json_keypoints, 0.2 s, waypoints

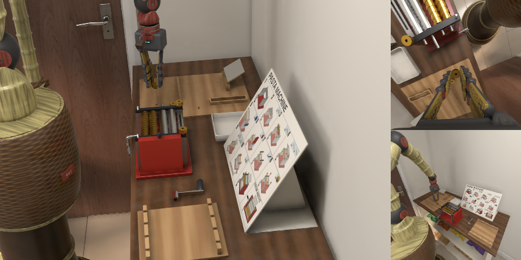R 319 380 160, -1 1 -100, -99 -11 0, 22. Base. Camera 1177 -1131 1026, -37 77 -52, 91 40 -5
{"arm": {"points": [319.6, 378.2, 280.4, 339.9, 382.3, 160.4, 298.0, 377.4, 160.5]}, "base": [0.0, 0.0, 0.000]}

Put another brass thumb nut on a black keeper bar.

{"arm": {"points": [320.8, 337.1, 291.8, 336.0, 342.5, 171.8, 304.9, 332.9, 171.9]}}
